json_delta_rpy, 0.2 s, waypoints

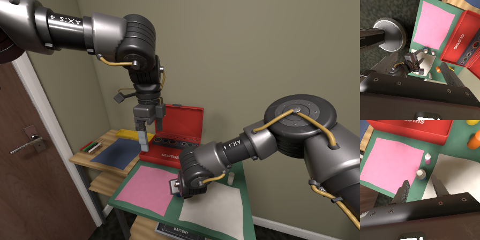R 517 102 102, 51 26 -82, 46 -89 0, 57. L 484 191 363, 0 0 -100, 100 0 0, 110. Base. Camera 140 20 612, 87 20 -45, 22 -98 0

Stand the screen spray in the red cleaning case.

{"right": {"position": {"x": 11.2, "y": 5.7, "z": -20.2}, "rotation": {"roll": -0.1, "pitch": 0.5, "yaw": -0.3}}, "left": {"position": {"x": -0.5, "y": -0.5, "z": 0.0}, "rotation": {"roll": -0.4, "pitch": 0.2, "yaw": 0.1}}}
